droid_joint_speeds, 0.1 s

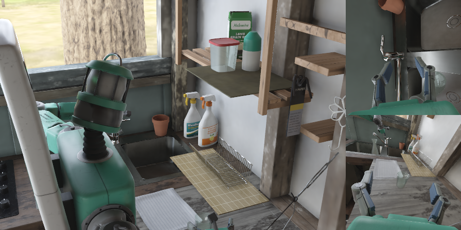R joints 90 58 60 133 92 -12 -23, 377 -74 192, 25 95 -18, 97 -26 0, 116. L joints 90 113 81 108 46 59 13, 319 822 163, 37 59 -72, 17 -80 -57, 55. Torso joints 473. Base. Camera -143 -1010 1030, 35 85 -39, 92 -39 0

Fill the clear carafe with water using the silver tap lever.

[0.00, 0.00, 0.00, 0.01, 0.01, 0.00, -0.01, 0.00, -0.03, -0.22, 0.33, -0.54, 0.74, 0.13, -1.22, 0.53, 0.000, 0.000, 0.000, 0.00]
